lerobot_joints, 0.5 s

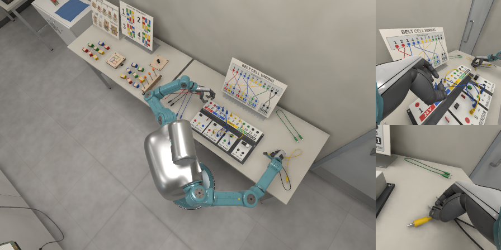R joints 69 25 -73 56 71 -35 31, 668 -132 835, -3 42 -91, 100 7 0, 9, tips 16 30 124, 15 64 125, 7 44 74. L joints -25 60 50 131 96 -63 38, 377 321 1062, 6 -70 -71, -100 -9 0, 9, tips 18 -30 106, 18 -64 108, 6 -44 74. Torso joints 299. Base. Camera 134 -380 2387, 3 41 -91, 93 -35 -13
{"right_j1.pos": 69.0, "right_j2.pos": 25.3, "right_j3.pos": -73.1, "right_j4.pos": 56.1, "right_j5.pos": 71.3, "right_j6.pos": -35.3, "right_j7.pos": 30.9, "right_grip.pos": 9, "right_thumb_x.pos": 16.3, "right_thumb_y.pos": 30.4, "right_thumb_z.pos": 124.5, "right_index_x.pos": 15.2, "right_index_y.pos": 64.3, "right_index_z.pos": 125.3, "right_middle_x.pos": 6.5, "right_middle_y.pos": 44.0, "right_middle_z.pos": 73.8, "left_j1.pos": -25.4, "left_j2.pos": 59.6, "left_j3.pos": 49.6, "left_j4.pos": 131.4, "left_j5.pos": 96.3, "left_j6.pos": -62.7, "left_j7.pos": 38.4, "left_grip.pos": 10, "left_thumb_x.pos": 17.6, "left_thumb_y.pos": -29.9, "left_thumb_z.pos": 106.5, "left_index_x.pos": 17.6, "left_index_y.pos": -64.4, "left_index_z.pos": 108.1, "left_middle_x.pos": 6.4, "left_middle_y.pos": -43.8, "left_middle_z.pos": 74.3, "t1.pos": 298.9, "forward.pos": 0.0, "left.pos": 0.0, "turn_left.pos": 0.0}

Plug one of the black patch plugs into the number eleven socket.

{"right_j1.pos": 68.8, "right_j2.pos": 25.1, "right_j3.pos": -73.1, "right_j4.pos": 55.6, "right_j5.pos": 71.4, "right_j6.pos": -35.2, "right_j7.pos": 30.5, "right_grip.pos": 0, "right_thumb_x.pos": 14.6, "right_thumb_y.pos": 35.6, "right_thumb_z.pos": 124.6, "right_index_x.pos": 15.2, "right_index_y.pos": 59.3, "right_index_z.pos": 125.3, "right_middle_x.pos": 6.5, "right_middle_y.pos": 43.9, "right_middle_z.pos": 73.7, "left_j1.pos": -25.3, "left_j2.pos": 59.8, "left_j3.pos": 49.4, "left_j4.pos": 131.3, "left_j5.pos": 96.3, "left_j6.pos": -62.7, "left_j7.pos": 38.5, "left_grip.pos": 10, "left_thumb_x.pos": 17.7, "left_thumb_y.pos": -30.1, "left_thumb_z.pos": 106.0, "left_index_x.pos": 17.5, "left_index_y.pos": -64.4, "left_index_z.pos": 108.1, "left_middle_x.pos": 6.4, "left_middle_y.pos": -43.9, "left_middle_z.pos": 74.3, "t1.pos": 298.7, "forward.pos": 0.0, "left.pos": 0.0, "turn_left.pos": 0.0}
